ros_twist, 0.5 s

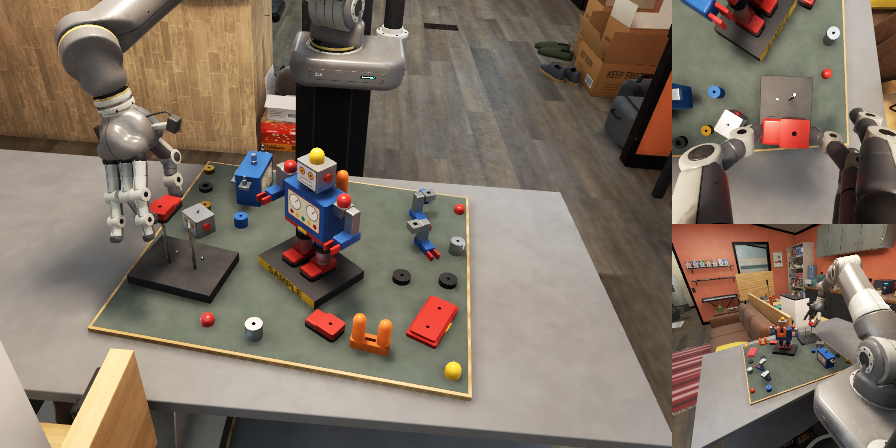R 699 -277 173, 8 30 -95, 97 -25 0, 58, tips 0 -40 176, 30 94 177, 0 41 178, -30 102 174. Base. Camera 1499 43 752, -80 -1 -60, -4 100 5

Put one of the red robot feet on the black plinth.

twist: {linear: {x: 0.001, y: 0.000, z: -0.012}, angular: {x: 0.00, y: 0.00, z: 0.00}}
gripper: {position: 0.043}
thumb: {thumb_x: 0.000, thumb_y: 0.000, thumb_z: 0.000}
index: {index_x: 0.000, index_y: 0.000, index_z: 0.000}
middle: {middle_x: 0.000, middle_y: 0.000, middle_z: 0.000}
ring: {ring_x: 0.000, ring_y: 0.000, ring_z: 0.000}
cmd_vel: {linear: {x: 0.000, y: 0.000}, angular: {z: 0.000}}
